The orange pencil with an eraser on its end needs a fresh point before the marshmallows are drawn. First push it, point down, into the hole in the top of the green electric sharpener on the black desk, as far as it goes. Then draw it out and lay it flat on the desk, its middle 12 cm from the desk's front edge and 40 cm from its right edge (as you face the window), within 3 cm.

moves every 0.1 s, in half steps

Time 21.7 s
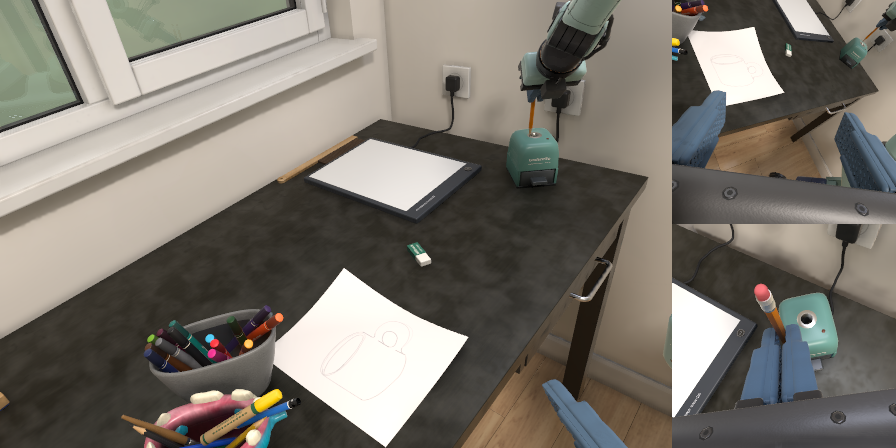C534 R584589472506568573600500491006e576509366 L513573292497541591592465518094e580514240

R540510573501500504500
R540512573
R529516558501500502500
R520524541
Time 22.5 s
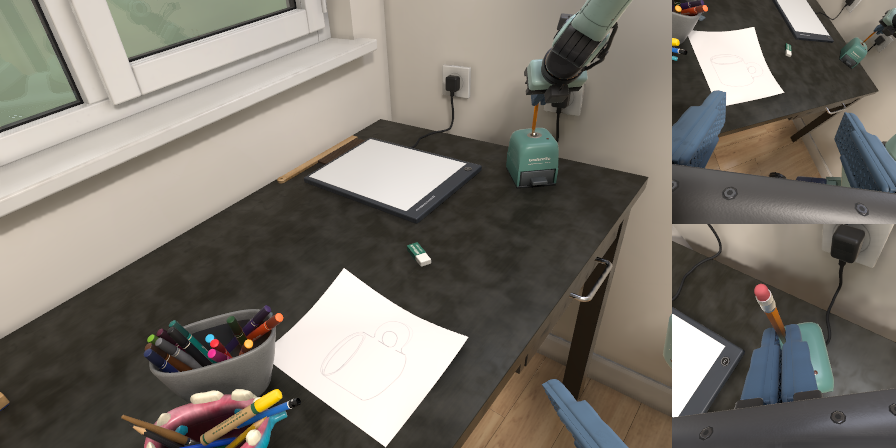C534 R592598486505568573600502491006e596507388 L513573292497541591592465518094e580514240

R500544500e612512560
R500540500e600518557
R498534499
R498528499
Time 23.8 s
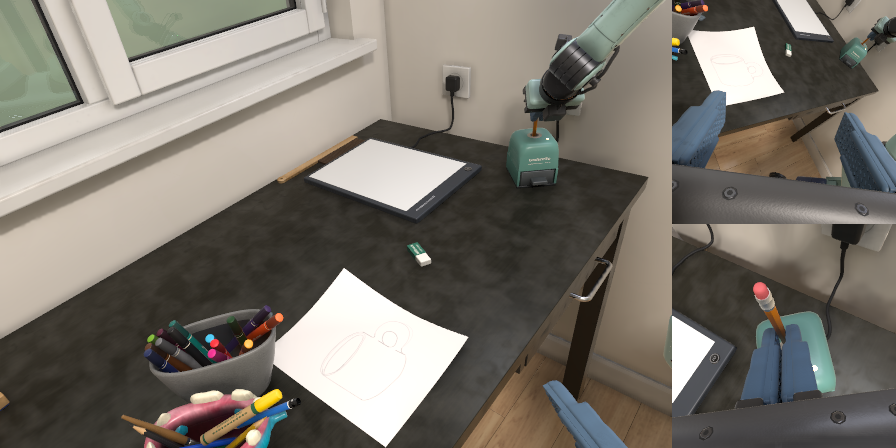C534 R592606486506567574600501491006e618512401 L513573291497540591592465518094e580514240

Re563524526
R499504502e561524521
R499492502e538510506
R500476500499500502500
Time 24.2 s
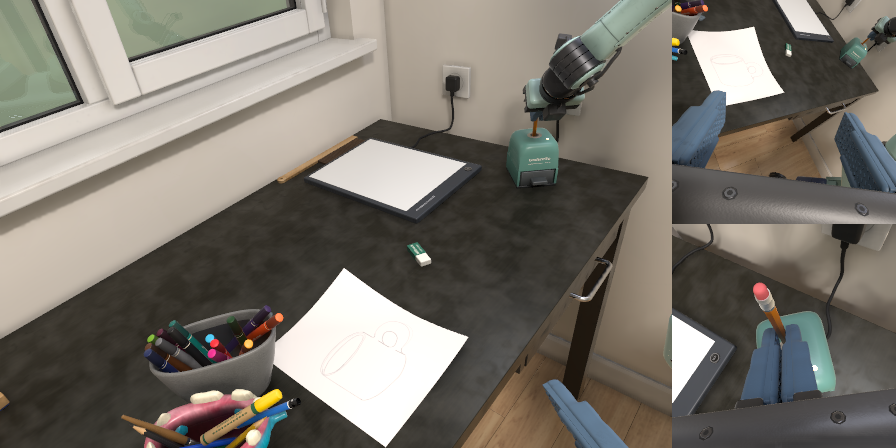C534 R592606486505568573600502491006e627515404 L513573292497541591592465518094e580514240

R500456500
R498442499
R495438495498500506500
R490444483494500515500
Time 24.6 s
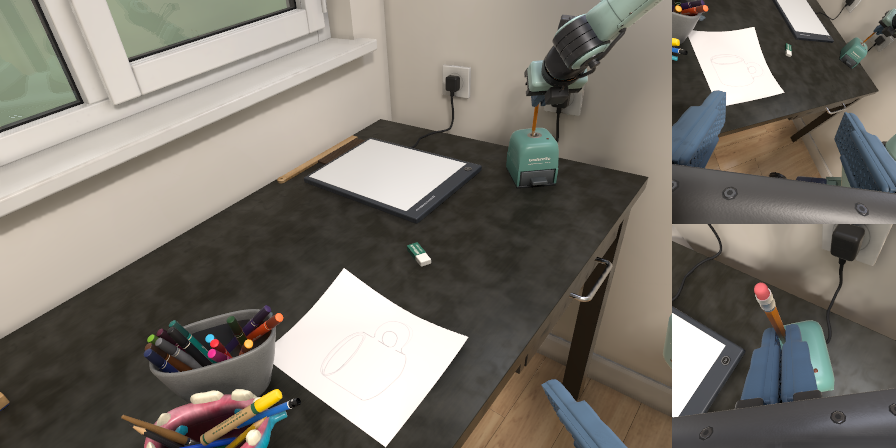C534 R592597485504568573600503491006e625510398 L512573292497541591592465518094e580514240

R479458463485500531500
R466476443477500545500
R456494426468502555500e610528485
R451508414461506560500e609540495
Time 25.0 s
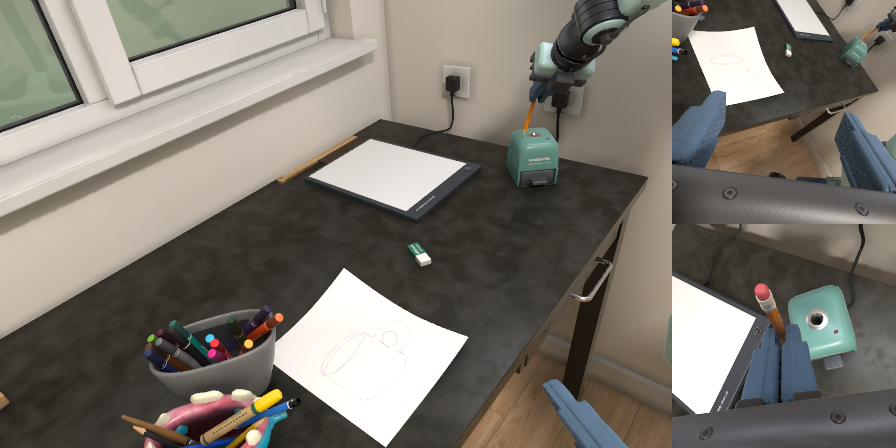C534 R586592476487576564596527488006e639511393 L513573292497541591592465518094e580514240

R448520404454508560500e602550506
R446530398447512556500e589556515
R443540391442514550500
R444550387438516545500
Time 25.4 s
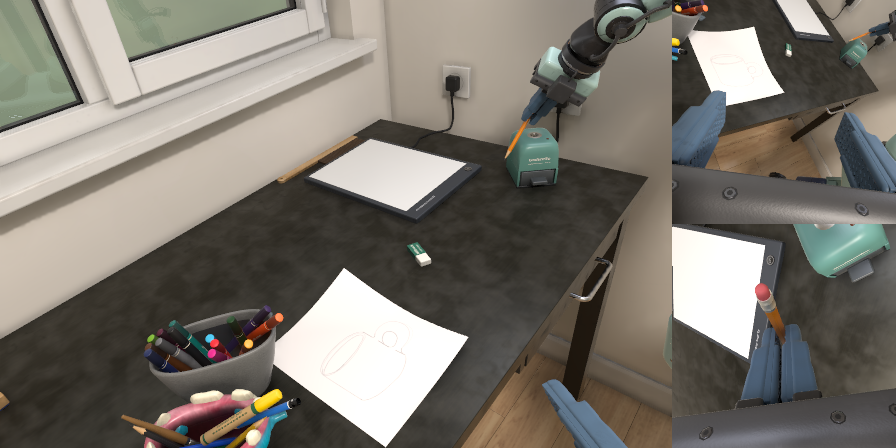C534 R577597459465584542582549470006e654519394 L513573292497541591592465518094e580514240

R445558383435518540500
R444568381433518537500
R444576381433518533500
R445580383430518526500
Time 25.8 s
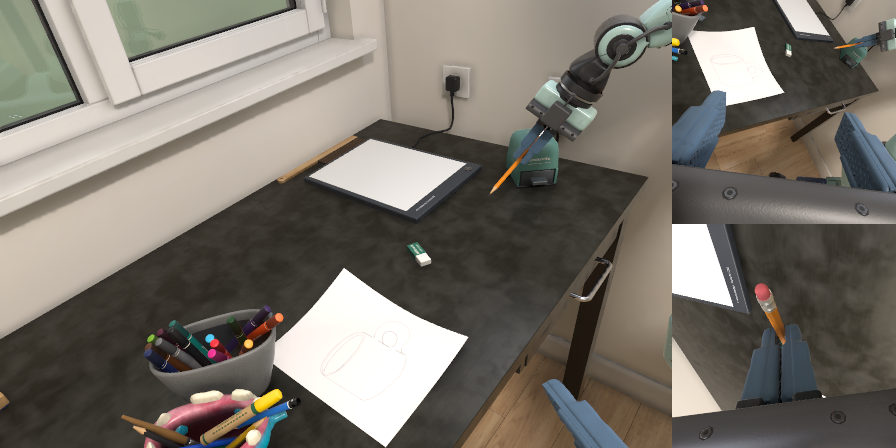C534 R568608439449585514566549443006e659527400 L513573292497541591592465518094e580514240

R449584386430518522500
R452588391427516515500
R455594394427512509500
R460596399429510503500
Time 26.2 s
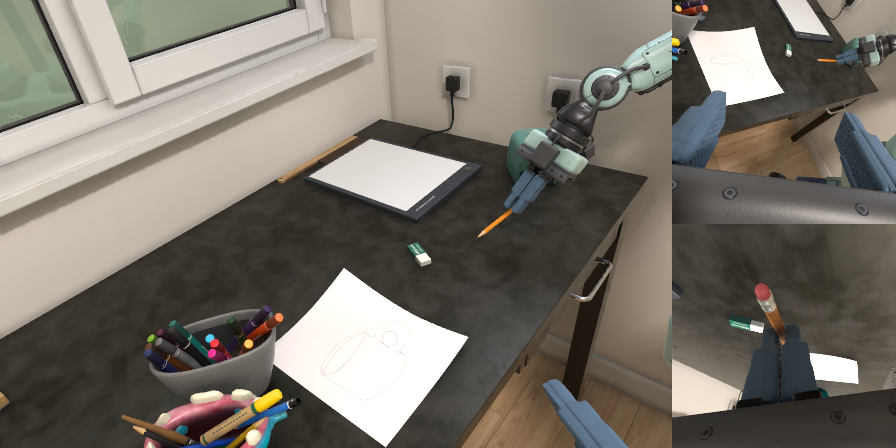C534 R560623421442580484557525422006e659539412 L513573292497541591592465518094e580514240

R466594414438506497500
R475588433451506497500e473594561
R485574458468502495500e475576545
R494560478e488552528
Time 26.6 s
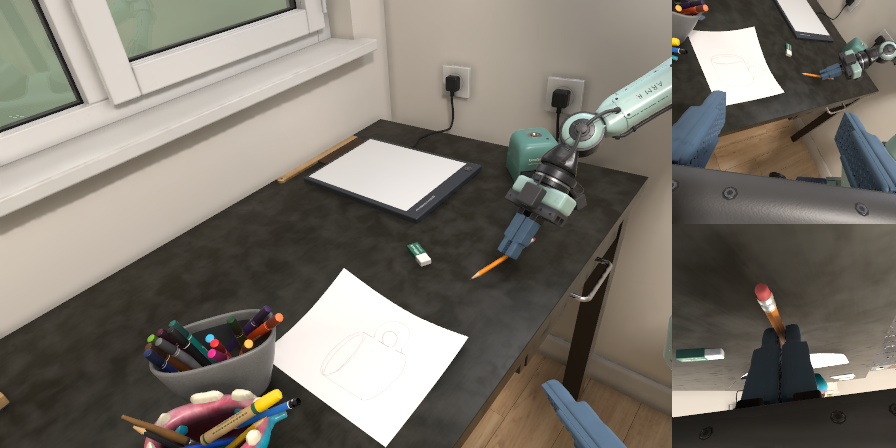C534 R556638410443573464555501416006e654555423 L513573292497541591592465518094e580514240

R498538493494500498500
R501522498
R500510500
hold
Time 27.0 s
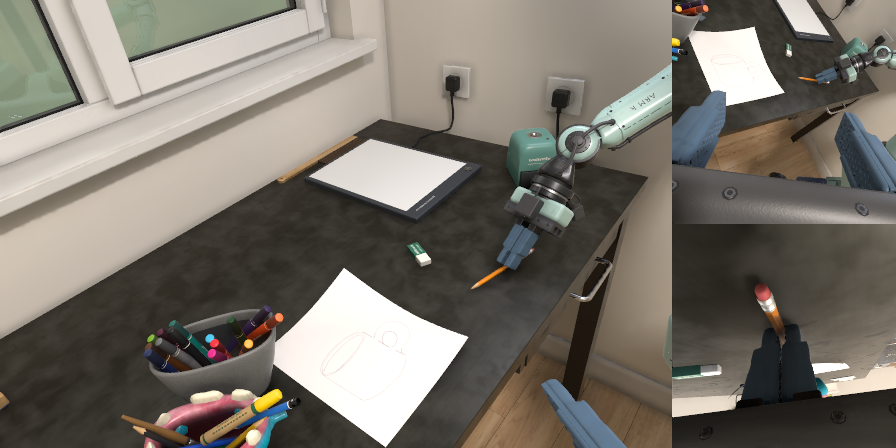C534 R556642410443573463555500416006e653560425 L512573292497541591592465518094e580514240

hold
R500500500
hold
R500500500500500500528
hold
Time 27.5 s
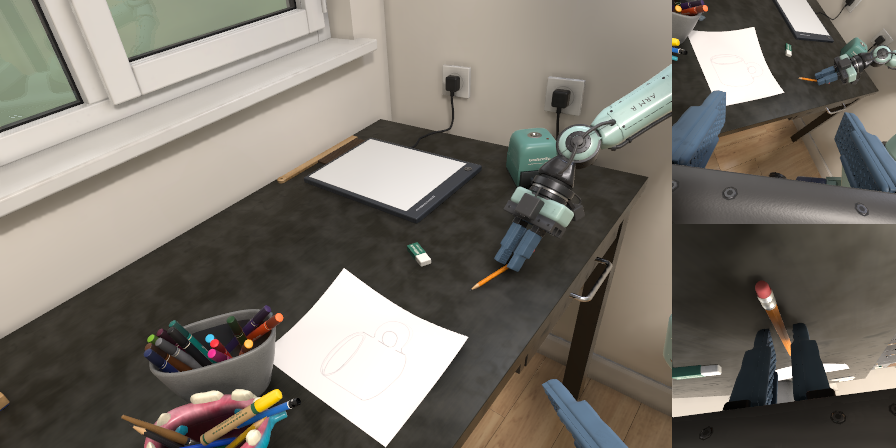C534 R556642410443573463555500416032e653559425 L513573292497541591592465518094e580514240

hold
hold
hold
R500494500
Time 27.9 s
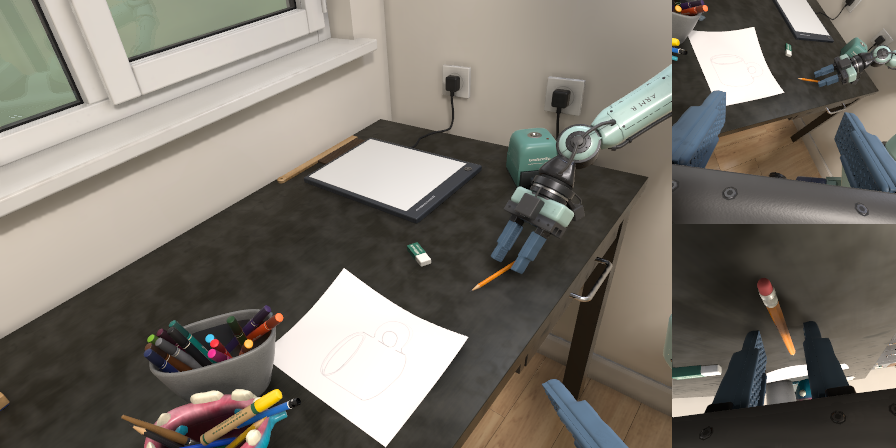C534 R556642410443573463555500416034e653560425 L513573292497541591592465518094e580514240

R500486500
R505470504
R510454507
R523436515
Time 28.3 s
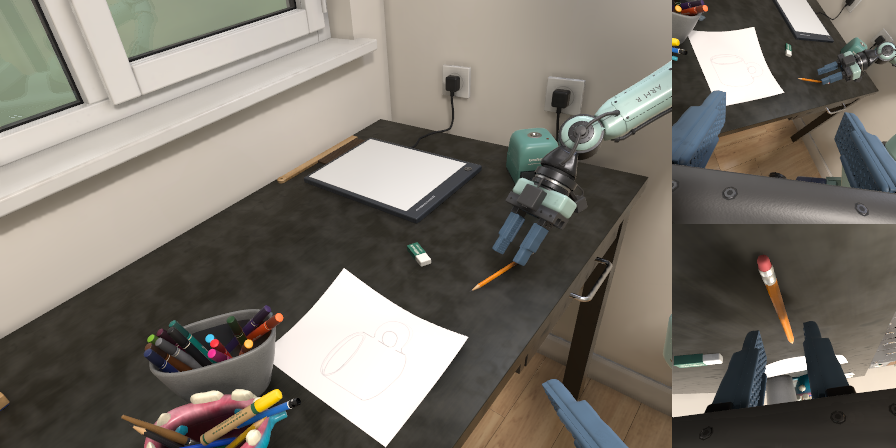C534 R557636411443573463554500416034e654557423 L513573292497541591592465518094e580514240

R535424522
R544420529
R548422530
R542434526
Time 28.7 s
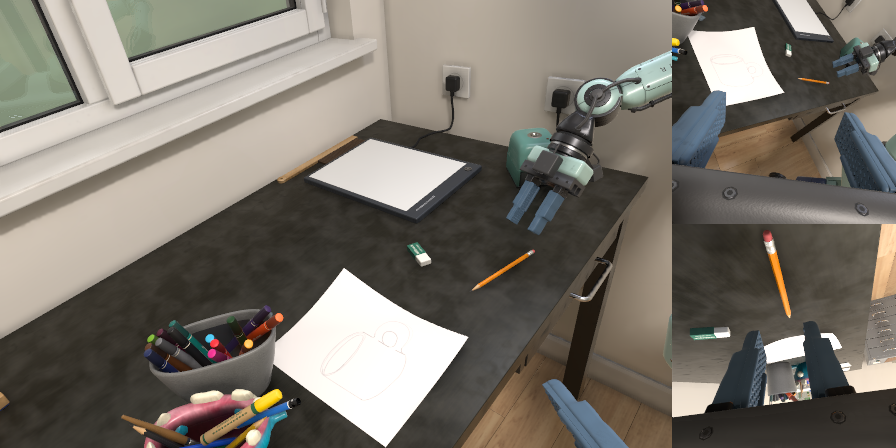C534 R564623415443573463554500416034e663553416 L513573292497541591592465518094e580514240

R532450519
R519468514
hold
hold
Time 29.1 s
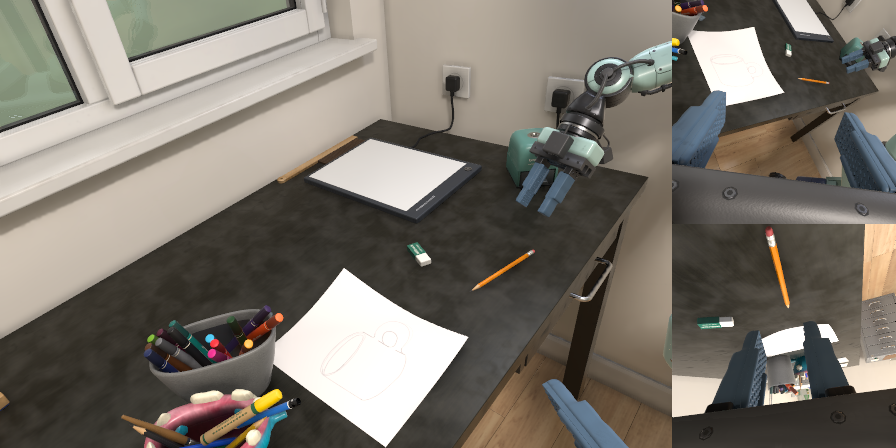C534 R567618417443573463555500416034e666551412 L513573292497541591592465518094e580514240

hold
R493510496
R486522490
R472542482
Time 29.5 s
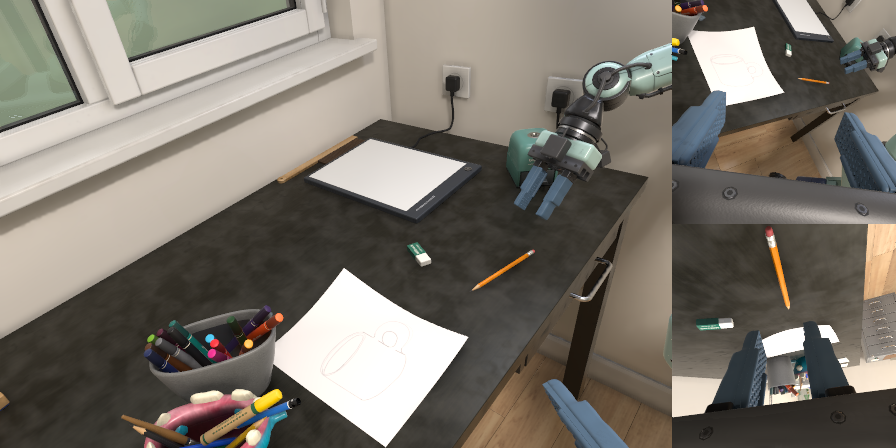C534 R566620416443573463555500416034e666551413 L513573292497541591592465518094e580514240

R462556473
R453568468
R451574468
R458572472
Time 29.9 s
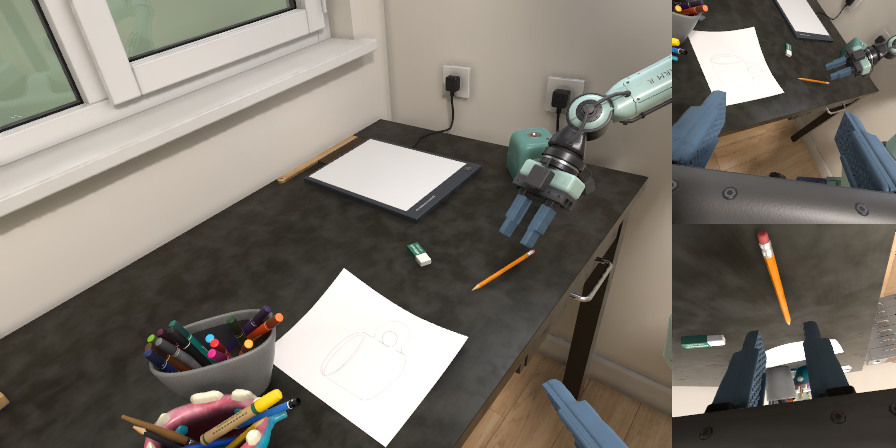C534 R558631411443573463555500416034e659554420 L513573292497541591592465518094e580514240

R469566479
R482556489
R493544496
R498530499
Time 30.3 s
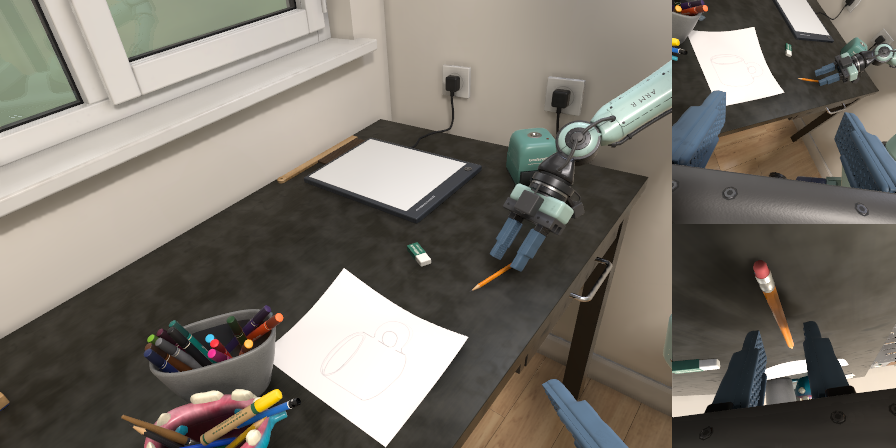C534 R555640409443573463555500416034e652558425 L513573292497541591592465518094e580514240

R500518500
hold
hold
hold
R500502500500500500466
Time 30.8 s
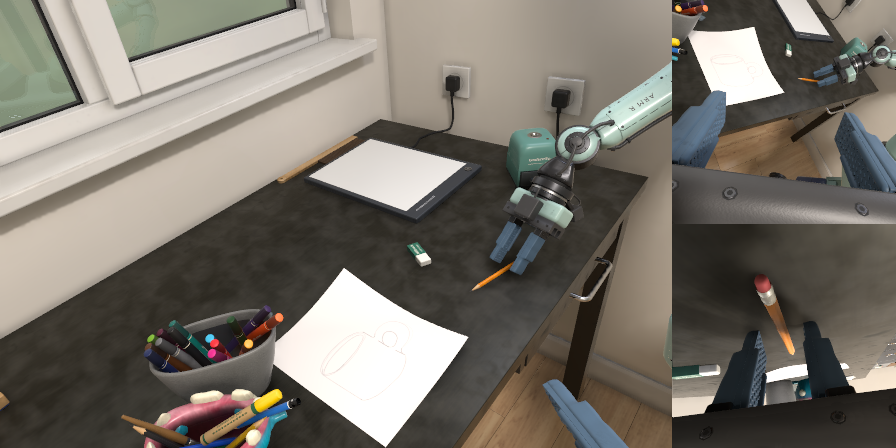C534 R555642409443573463555500416034e652559425 L513573292497541591592465518094e580514240

hold
hold
hold
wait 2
R500492500
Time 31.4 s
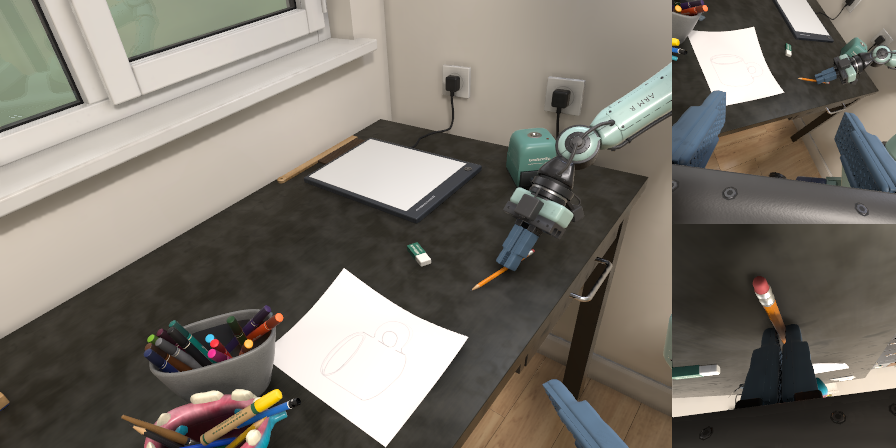C534 R555642409443573463555500416006e652559425 L513573292497541591592465518094e580514240

R503482505
R509472519
R519470536
R526482555
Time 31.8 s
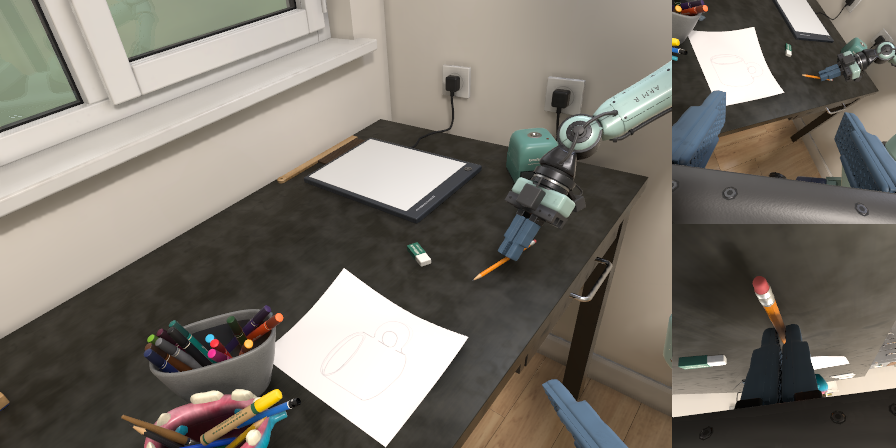C534 R557638412443573463555500416006e654558424 L513573292497541591592465518094e580514240

R528498562
R523516552
R516526533
R508526515
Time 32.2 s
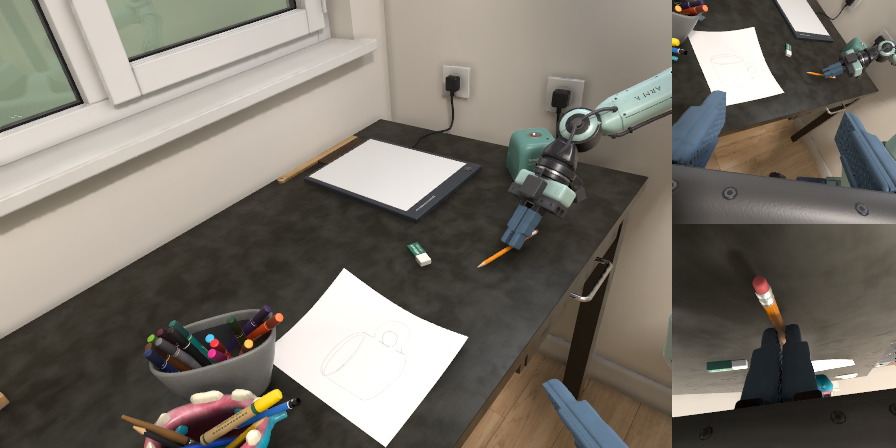C534 R561640421443573463555500416006e658563423 L513573292497541591592465518094e580514240

R503518505
hold
hold
R500502500
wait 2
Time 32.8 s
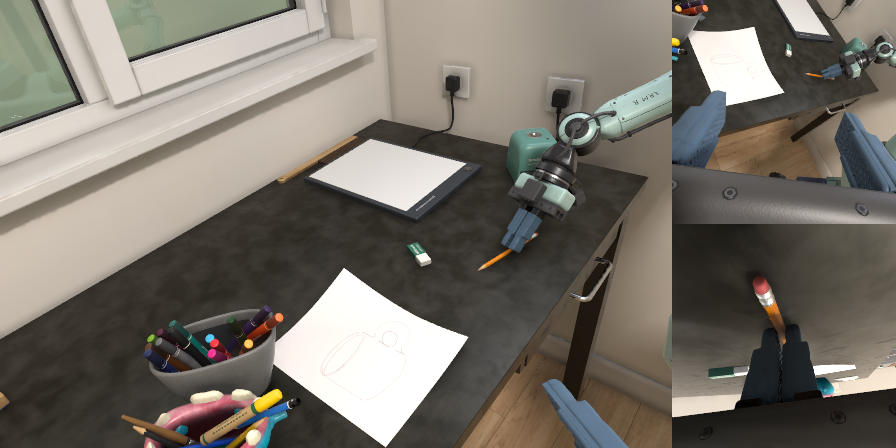C534 R561642421443573463555500416006e658564423 L513573292497541591592465518094e580514240

R500500500500500500528
hold
hold
hold
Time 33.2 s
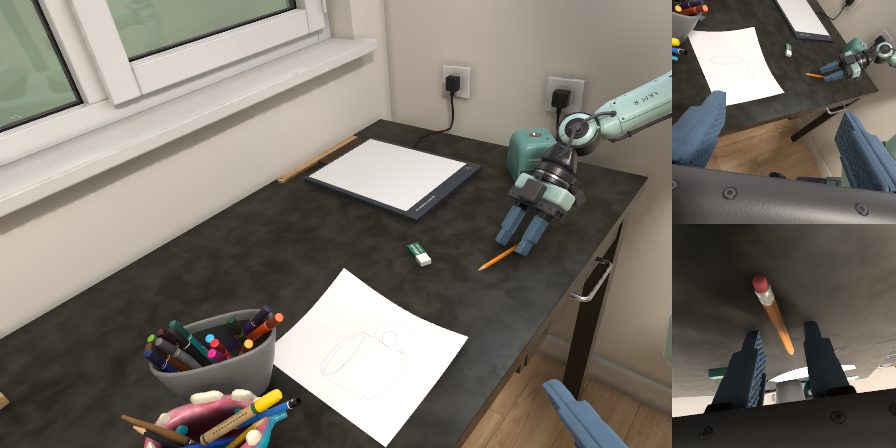C534 R561642421443573463555500416034e658564423 L513573292497541591592465518094e580514240

R500496500
R500488500
R503474503
R510456507
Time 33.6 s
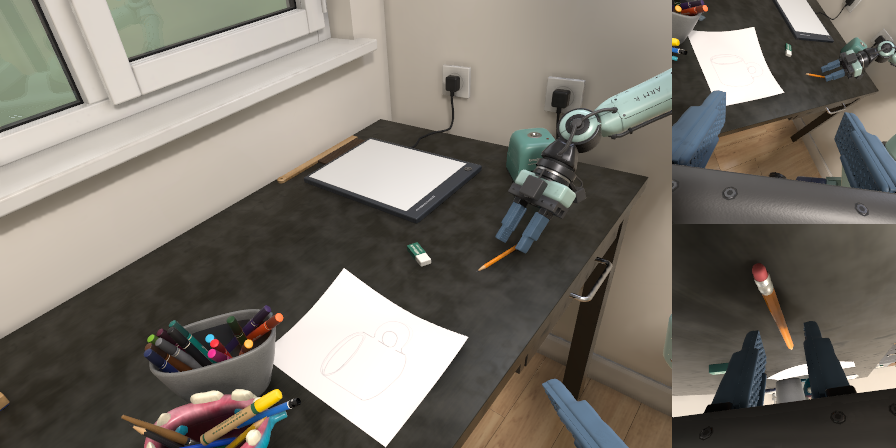C534 R561639421443573463555500416034e658563423 L513573292497541591592465518094e580514240

R521438514
R533426522
R542420526
R548420530
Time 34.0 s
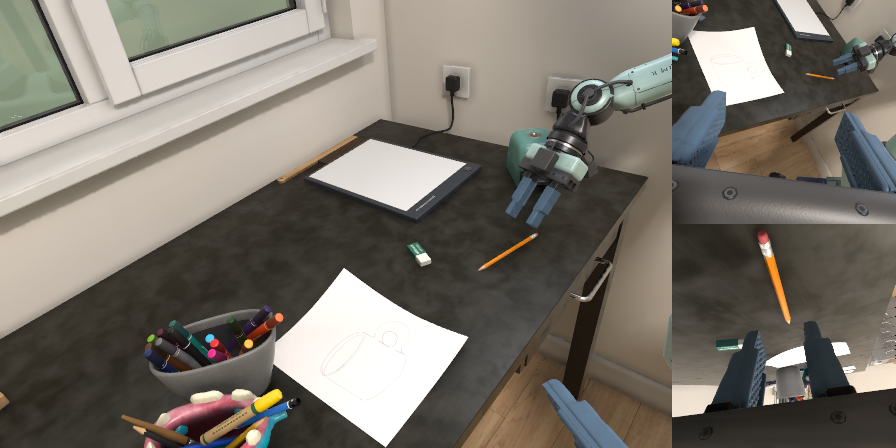C534 R567627425443573463554500416034e663557418 L513573292497541591592465518094e580514240

R544430527
R533446522
R521466514
R510484507
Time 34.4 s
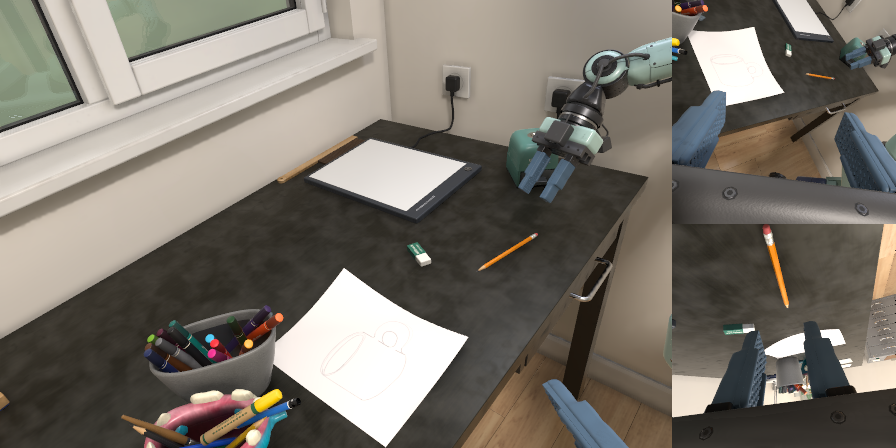C534 R572618429443573463554500416034e667554413 L513573292497541591592465518094e580514240

R503494503
hold
hold
R500500500
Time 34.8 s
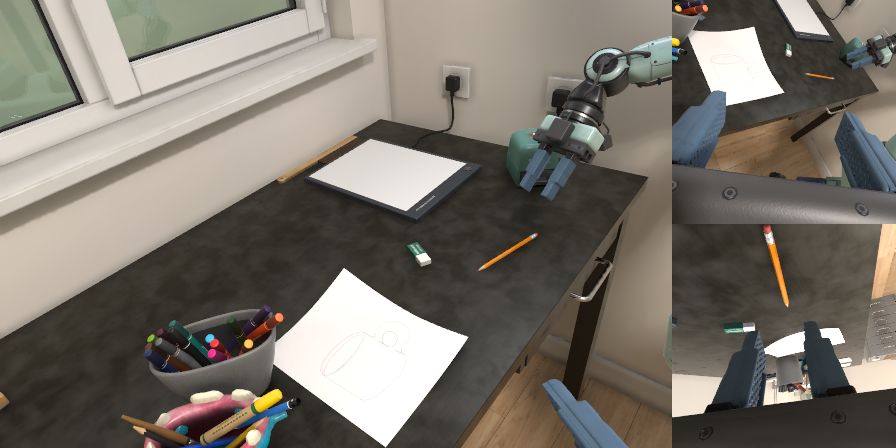C534 R573618429443573463555500416034e667554413 L513573292497541591592465518094e580514240

hold
hold
hold
hold
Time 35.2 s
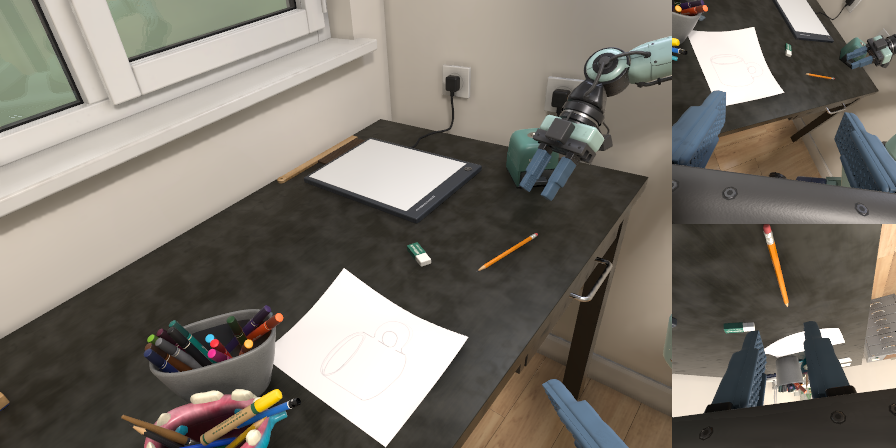C534 R573618429443573463555500416034e667554413 L513573292497541591592465518094e580514240

done
